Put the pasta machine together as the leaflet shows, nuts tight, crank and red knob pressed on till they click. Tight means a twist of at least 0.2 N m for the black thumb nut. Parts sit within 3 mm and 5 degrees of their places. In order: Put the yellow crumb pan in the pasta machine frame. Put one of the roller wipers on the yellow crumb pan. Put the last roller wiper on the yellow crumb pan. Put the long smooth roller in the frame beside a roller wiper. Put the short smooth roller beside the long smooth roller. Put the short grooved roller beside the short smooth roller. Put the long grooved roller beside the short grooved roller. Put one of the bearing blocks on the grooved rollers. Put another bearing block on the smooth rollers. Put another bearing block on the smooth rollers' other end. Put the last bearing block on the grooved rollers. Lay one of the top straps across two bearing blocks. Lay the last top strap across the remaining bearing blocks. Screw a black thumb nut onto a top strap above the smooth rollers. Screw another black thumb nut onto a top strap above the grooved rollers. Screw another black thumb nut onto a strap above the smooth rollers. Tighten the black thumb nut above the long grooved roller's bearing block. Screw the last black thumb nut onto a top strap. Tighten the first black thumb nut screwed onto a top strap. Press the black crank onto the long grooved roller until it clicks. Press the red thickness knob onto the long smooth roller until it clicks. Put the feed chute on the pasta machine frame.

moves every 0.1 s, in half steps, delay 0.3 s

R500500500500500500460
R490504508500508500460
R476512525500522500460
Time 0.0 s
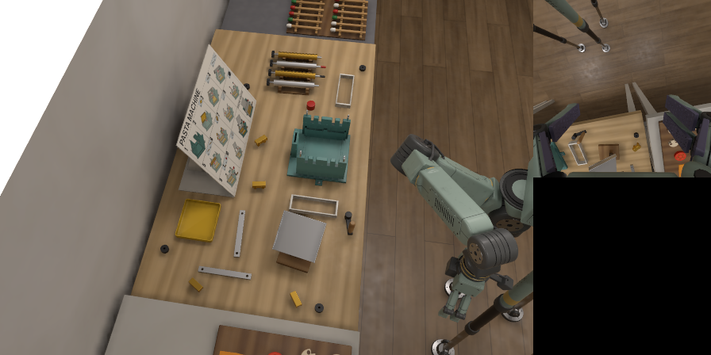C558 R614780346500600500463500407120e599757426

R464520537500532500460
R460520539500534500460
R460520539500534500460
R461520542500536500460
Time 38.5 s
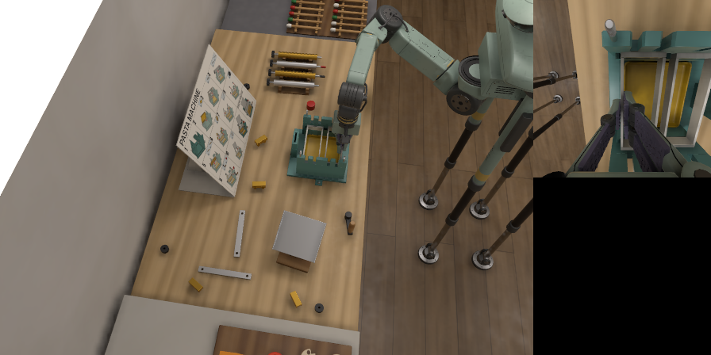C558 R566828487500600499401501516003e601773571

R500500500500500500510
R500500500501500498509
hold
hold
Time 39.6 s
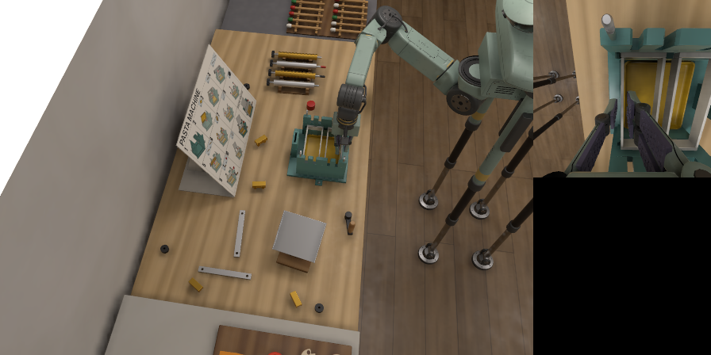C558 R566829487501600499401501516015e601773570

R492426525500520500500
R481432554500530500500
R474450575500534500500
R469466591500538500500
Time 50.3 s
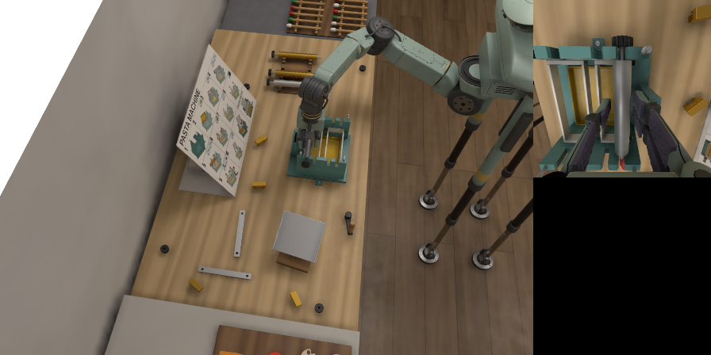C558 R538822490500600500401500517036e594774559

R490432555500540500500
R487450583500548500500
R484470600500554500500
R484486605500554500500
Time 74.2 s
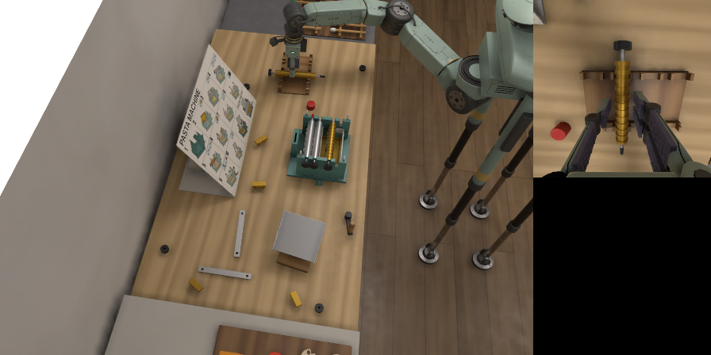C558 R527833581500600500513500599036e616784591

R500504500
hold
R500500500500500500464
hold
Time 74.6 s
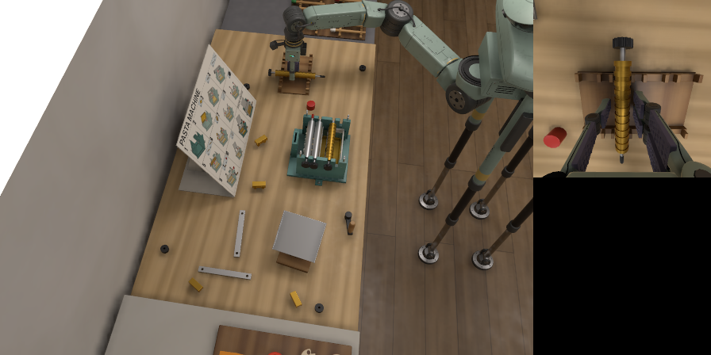C558 R527836581500600500513500599036e617785592

hold
hold
hold
hold
hold
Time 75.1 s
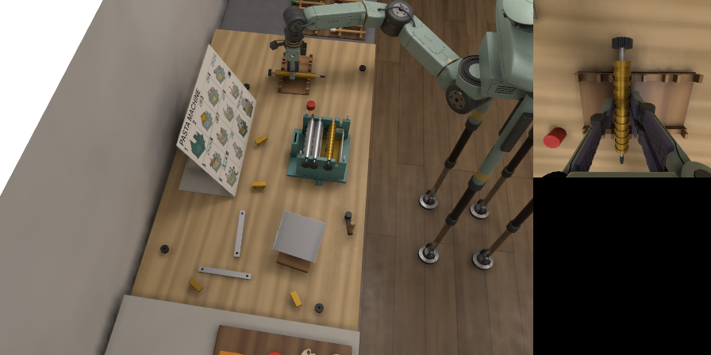C558 R527836581500600500513500599024e617785592

hold
hold
hold
R500478500
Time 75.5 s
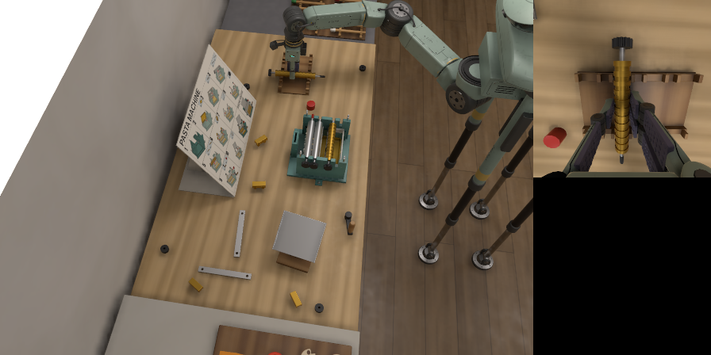C558 R527836581500600500513500599024e617785592

R503458495499498502500
R510442476501488505500
R518440455502478508500
R525446431504468512500
R532454416505462515500
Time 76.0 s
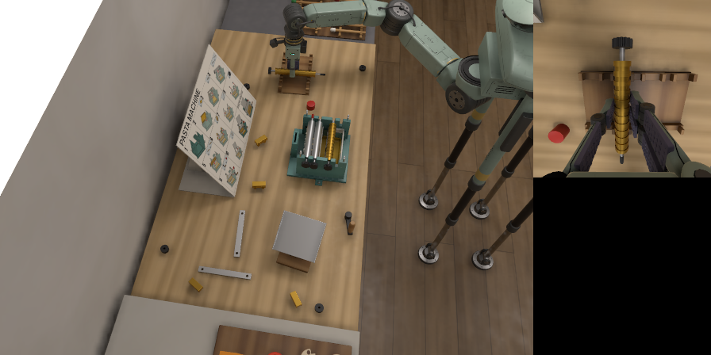C558 R528830580499600500511500599024e618781592

R536456409505458515500
R535458411506460513500
R533458410508460514500e513484501
R535458411509460512500
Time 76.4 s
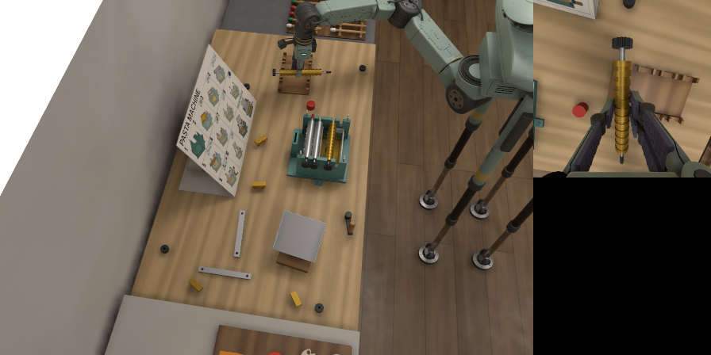C558 R534819564488599503486496599024e625775594

R535458411511460513500
R535456407512460514500
R534462408512460514500e490482485
R535468407513460513500e473504484
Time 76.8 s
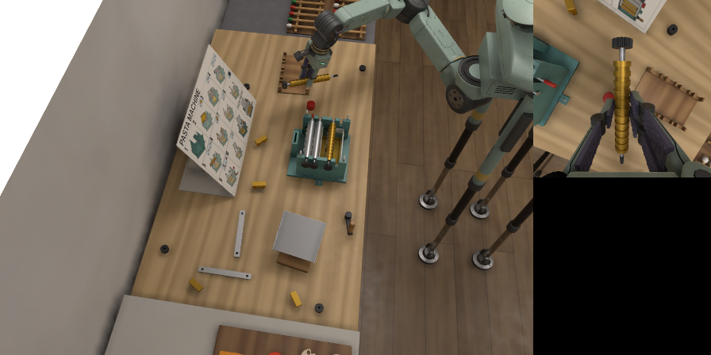C558 R541810545477597504458486590024e627771594

R536476405518460513500e466504479
R536482405520460514500
R538488402520458514500
R538496402520460514500e457490458
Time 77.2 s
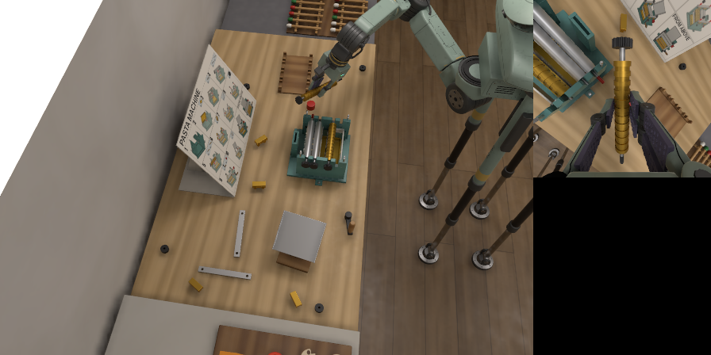C558 R549803525465594506436472572024e623769590

R536506405522462513500e444504453
R535514407523464512500e447492445
R535524411523466512500e454484440
R529534424519470511500e449510446
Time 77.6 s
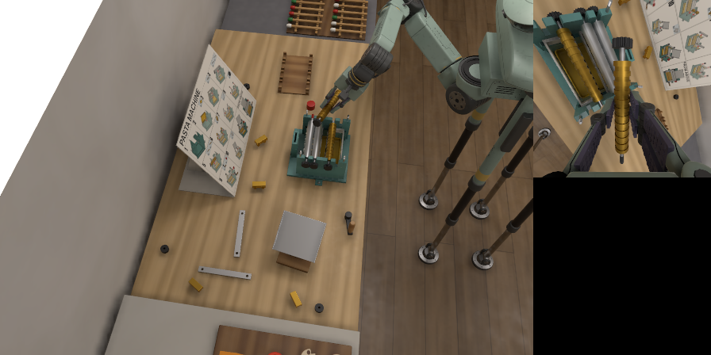C558 R557801504453588508423454544024e614766581

R519544453512480507500e456528464
R508546479506490501500
R502528497
R500508500
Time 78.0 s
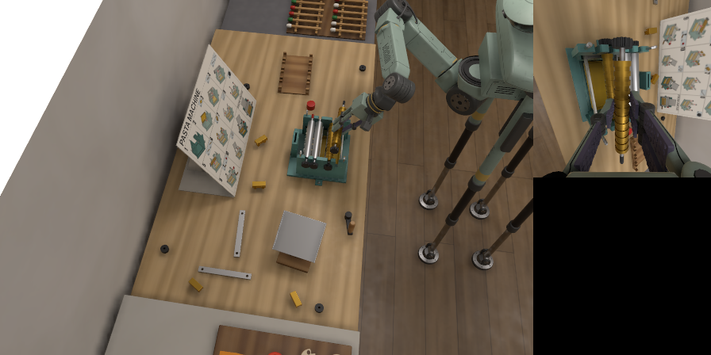C558 R564807486443582509420443517024e603767570

R500500500500500500500
hold
hold
hold
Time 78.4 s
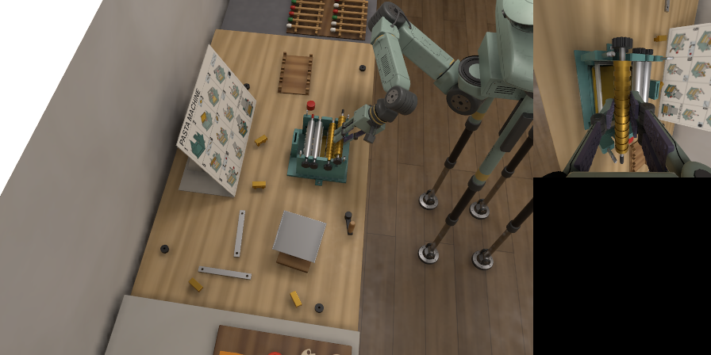C558 R564813485443582510419442514024e602768569

hold
R500500500
R500502500
R500508500
R500514500
R500520500
R502526501
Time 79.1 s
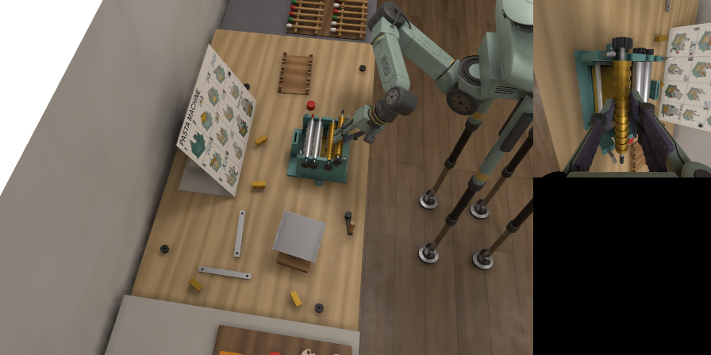C558 R564814485443582510419442514024e602769569

R502528501
R500526500
R500518500
R500512500
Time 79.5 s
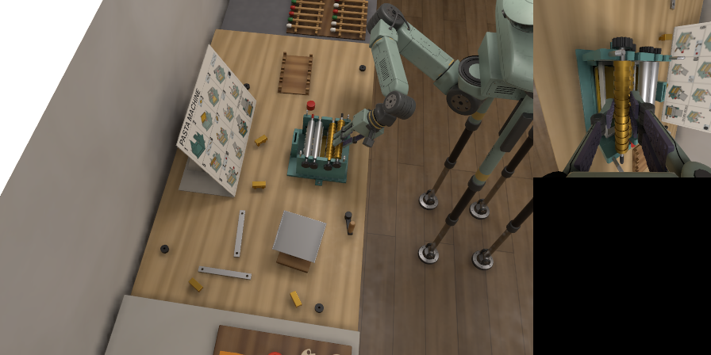C558 R564819485443582510420442514024e601771570

R500506500
hold
hold
R500500500500500500512
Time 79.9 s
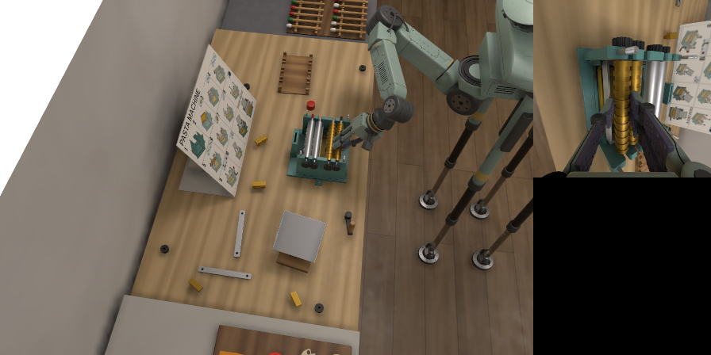C558 R564822485443582510420442514024e601772570

hold
hold
hold
hold
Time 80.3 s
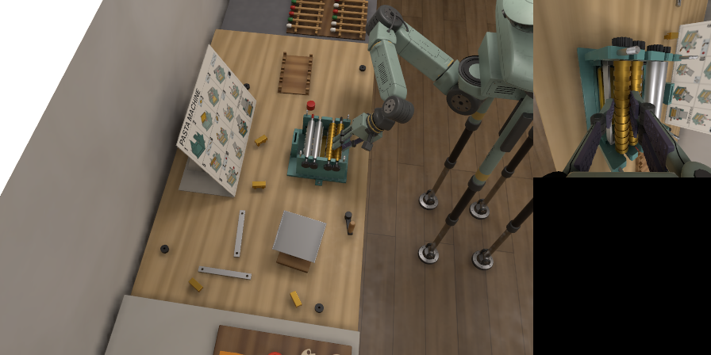C558 R564822485443582509420442514029e601772570

hold
hold
hold
hold
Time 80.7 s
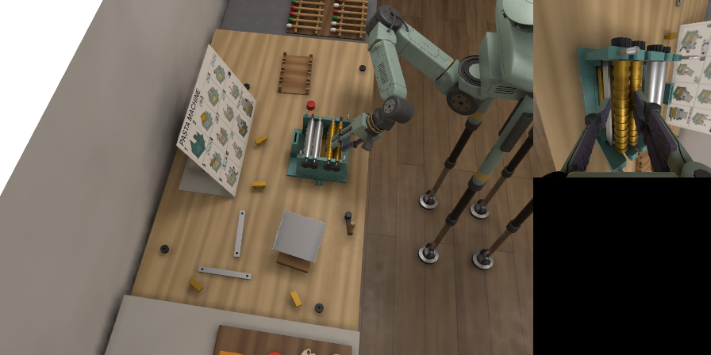C558 R564822485443582510420442514036e601772570

hold
hold
hold
hold
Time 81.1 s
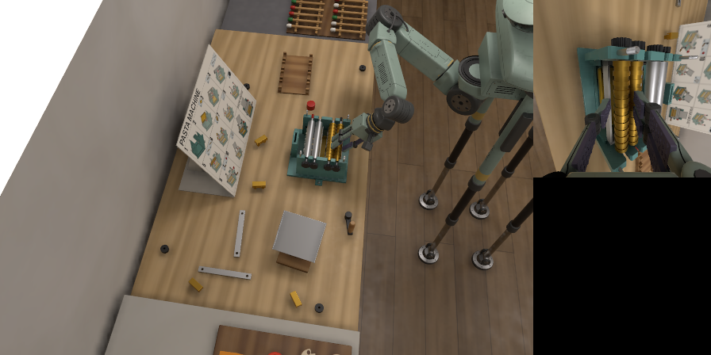C558 R564822485443582510420442514036e601772570

hold
hold
hold
hold
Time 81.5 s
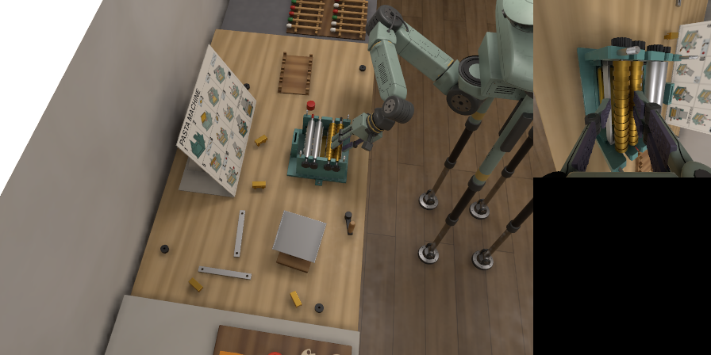C558 R564822485443582510420442514036e601772570

hold
R513482498
R519462492496504500500
R491450480487518499500
R452450471477530496500
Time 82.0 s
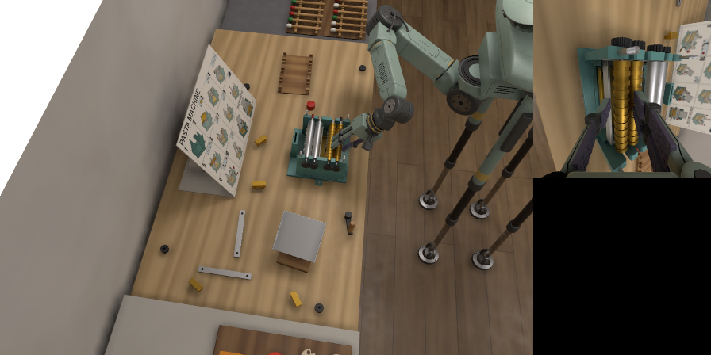C558 R565821485443582510420442514036e601771569

R424454464471540494500
R410458460468544495500e469508454
R404462458468544495500
R399468458468546495500
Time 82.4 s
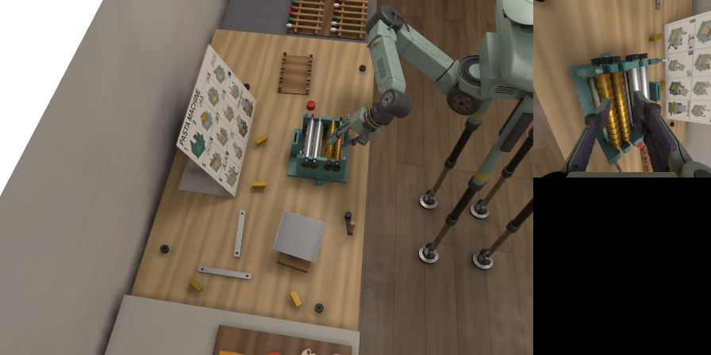C558 R557811479447585508423448538036e598769564

R401474459470548496500
R399480458470550496500
R399494458471548494500
R398510460471550494500
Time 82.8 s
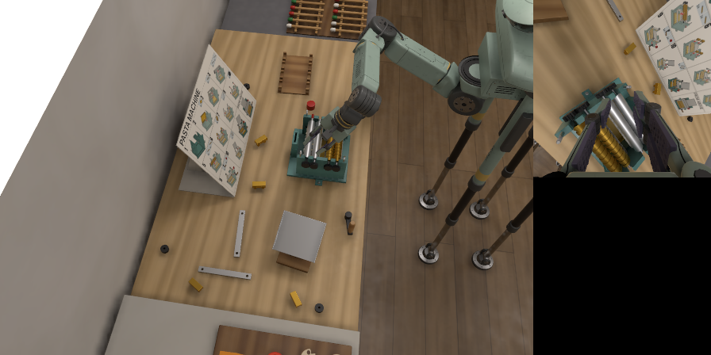C558 R536803470454589505441465573036e592770551

R405536464474548493500
R415562470477544496500
R431584479481540496500
R444594488483534497500
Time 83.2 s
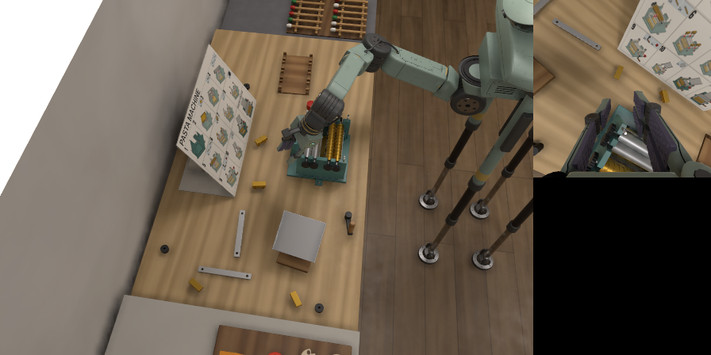C558 R515805462462592502470486594036e586774533

R459586494487526499500
R472568497491518499500
R487540499
R496514500
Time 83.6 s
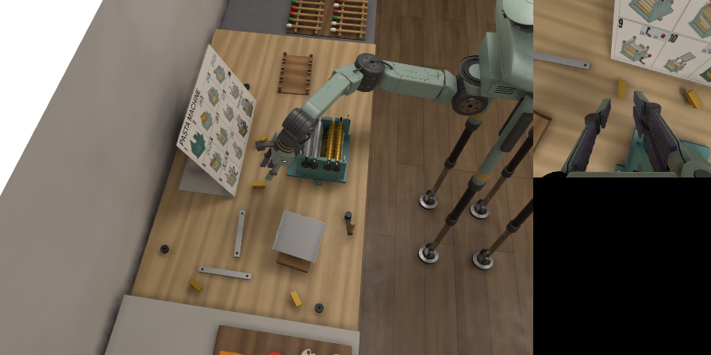C558 R502823459465594500495498600036e582784525

hold
hold
hold
R495516501
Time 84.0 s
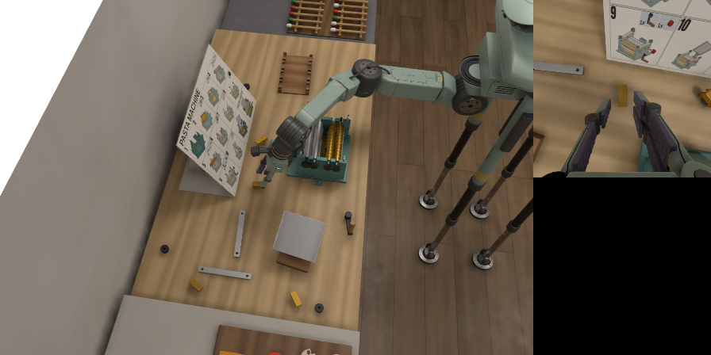C558 R501828459466594500499500600036e582787525

R489530503
R486538501
R487534499
R491528499
R493518500
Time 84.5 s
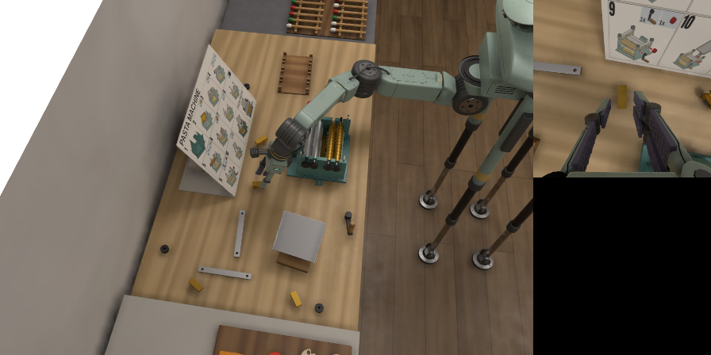C558 R499832459466594500499500600036e581790524

hold
R500502500
R500500500500500500464
R500500500
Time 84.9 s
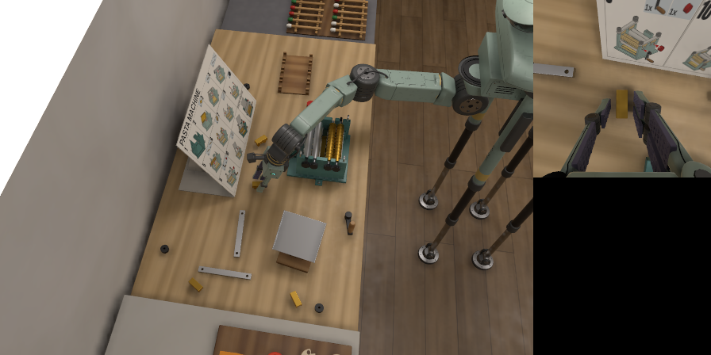C558 R497838459466594500498500600036e581792524

hold
hold
hold
hold
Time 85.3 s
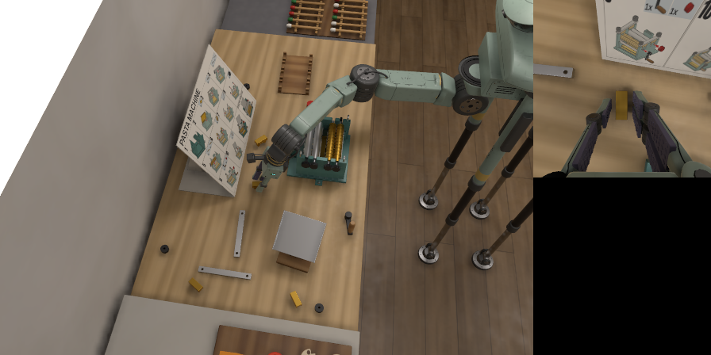C558 R497838459466594500498500600027e581792524

hold
hold
hold
hold
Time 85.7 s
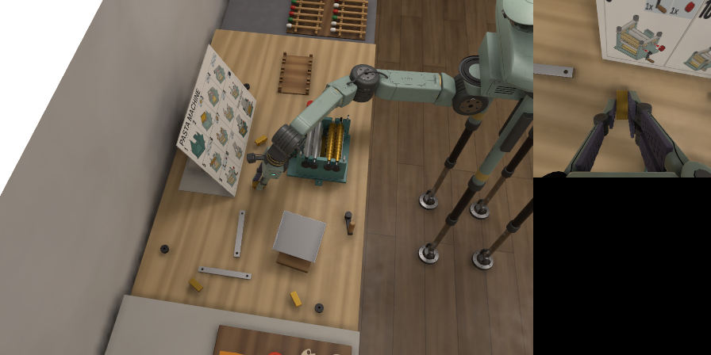C558 R497838459466594500498500600018e581792524

R502468501500502500500
R503436502
R514408508500504500500
R524402519
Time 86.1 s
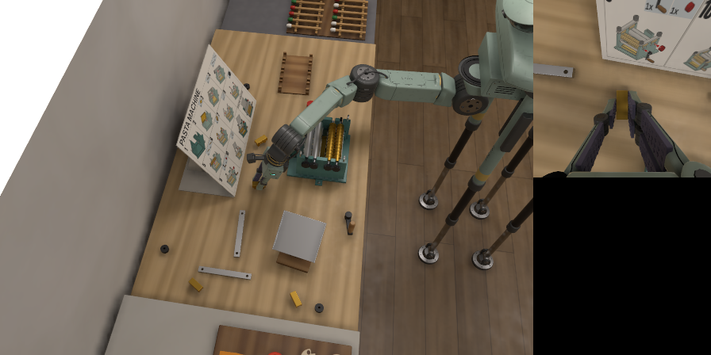C558 R497837459466594500499500600018e581791523

R538404530500504500500e512458535
R554414542500506500500
R569438553501508498500
R579456559499506497500
